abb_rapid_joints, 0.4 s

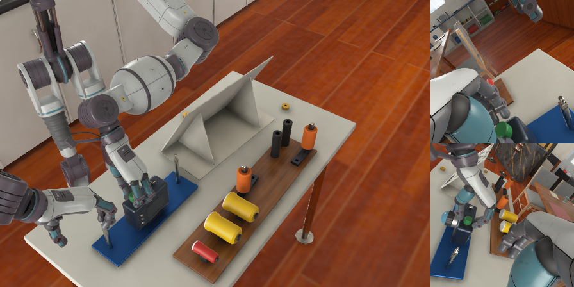R joints 68 42 -49 70 95 -83 -66, 764 -288 263, 0 0 -100, 11 99 0, 77, tips 22 9 153, 34 107 155, 9 106 155. L joints 66 16 -78 97 22 -91 86, 662 -111 152, 0 -2 -100, -98 -20 0, 32, tips 22 -31 153, 34 -84 155, 9 -84 154. Torso joints 558. Base. Camera 1388 -404 1080, -56 45 -70, 63 78 0
T_ROB_R: MoveAbsJ [67.8,41.8,-48.5,70.4,95.3,-83.0,-65.6], vmax, fine, tool0;
T_ROB_R: g_MoveTo 77.0;
T_ROB_R: Set_thumb [21.6,9.2,153.2];
T_ROB_R: Set_index [34.0,106.8,154.8];
T_ROB_R: Set_middle [9.1,106.4,154.6];
T_ROB_L: MoveAbsJ [65.9,16.3,-78.4,97.0,21.6,-91.4,85.6], vmax, fine, tool0;
T_ROB_L: g_MoveTo 32.4;
T_ROB_L: Set_thumb [21.7,-31.3,153.1];
T_ROB_L: Set_index [34.1,-83.9,154.6];
T_ROB_L: Set_middle [8.8,-84.4,154.1];
Set_torso [557.6];
Set_base [0.0,0.0,0.0];

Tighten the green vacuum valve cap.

T_ROB_R: g_MoveTo 77.2;
T_ROB_R: Set_thumb [21.7,9.3,153.2];
T_ROB_R: Set_index [34.0,107.1,154.8];
T_ROB_R: Set_middle [9.1,107.0,154.3];
T_ROB_L: MoveAbsJ [66.1,16.2,-78.9,96.9,21.3,-91.5,85.0], vmax, fine, tool0;
T_ROB_L: g_MoveTo 29.3;
T_ROB_L: Set_thumb [21.6,-34.8,153.2];
T_ROB_L: Set_index [34.0,-80.9,154.6];
T_ROB_L: Set_middle [8.8,-82.5,154.1];
Set_base [-0.1,0.0,0.0];
